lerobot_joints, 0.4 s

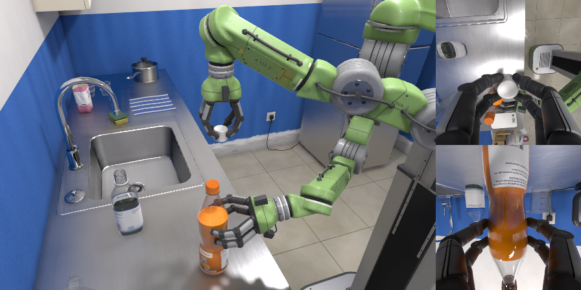R joints -35 -8 38 74 100 63 135, 649 -20 1067, 95 -20 -22, 21 98 0, 61, tips 19 -39 146, 18 37 146, -18 38 146, -18 -40 146. L joints -36 80 15 20 115 154 146, 589 -166 1244, 0 0 -100, -100 8 0, 13, tips 19 14 146, 18 -16 146, -18 -17 146, -18 16 146. Torso joints 793. Camera 814 483 1634, -27 -80 -54, -95 32 0
{"right_j1.pos": -35.1, "right_j2.pos": -7.6, "right_j3.pos": 37.8, "right_j4.pos": 73.9, "right_j5.pos": 100.5, "right_j6.pos": 62.9, "right_j7.pos": 135.0, "right_grip.pos": 48, "right_thumb_x.pos": 18.6, "right_thumb_y.pos": -39.4, "right_thumb_z.pos": 145.9, "right_index_x.pos": 18.4, "right_index_y.pos": 37.2, "right_index_z.pos": 146.0, "right_middle_x.pos": -18.4, "right_middle_y.pos": 38.1, "right_middle_z.pos": 146.0, "right_ring_x.pos": -18.4, "right_ring_y.pos": -40.2, "right_ring_z.pos": 146.4, "left_j1.pos": -35.7, "left_j2.pos": 80.3, "left_j3.pos": 14.8, "left_j4.pos": 20.0, "left_j5.pos": 114.8, "left_j6.pos": 154.0, "left_j7.pos": 145.7, "left_grip.pos": 11, "left_thumb_x.pos": 18.6, "left_thumb_y.pos": 13.5, "left_thumb_z.pos": 146.4, "left_index_x.pos": 18.4, "left_index_y.pos": -15.8, "left_index_z.pos": 145.9, "left_middle_x.pos": -18.4, "left_middle_y.pos": -16.9, "left_middle_z.pos": 145.7, "left_ring_x.pos": -18.4, "left_ring_y.pos": 15.5, "left_ring_z.pos": 145.9, "t1.pos": 793.2}

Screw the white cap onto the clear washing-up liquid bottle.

{"right_j1.pos": -35.1, "right_j2.pos": -7.7, "right_j3.pos": 37.7, "right_j4.pos": 73.9, "right_j5.pos": 100.5, "right_j6.pos": 62.8, "right_j7.pos": 135.1, "right_grip.pos": 36, "right_thumb_x.pos": 18.4, "right_thumb_y.pos": -18.8, "right_thumb_z.pos": 141.7, "right_index_x.pos": 18.4, "right_index_y.pos": 5.7, "right_index_z.pos": 137.2, "right_middle_x.pos": -18.4, "right_middle_y.pos": 7.7, "right_middle_z.pos": 138.1, "right_ring_x.pos": -18.4, "right_ring_y.pos": -8.5, "right_ring_z.pos": 138.8, "left_j1.pos": -35.7, "left_j2.pos": 79.6, "left_j3.pos": 15.8, "left_j4.pos": 19.9, "left_j5.pos": 114.5, "left_j6.pos": 154.3, "left_j7.pos": 145.4, "left_grip.pos": 0, "left_thumb_x.pos": 17.8, "left_thumb_y.pos": 6.9, "left_thumb_z.pos": 144.0, "left_index_x.pos": 19.4, "left_index_y.pos": -6.6, "left_index_z.pos": 142.7, "left_middle_x.pos": -17.4, "left_middle_y.pos": -7.6, "left_middle_z.pos": 142.6, "left_ring_x.pos": -17.4, "left_ring_y.pos": 6.1, "left_ring_z.pos": 142.6, "t1.pos": 793.4}
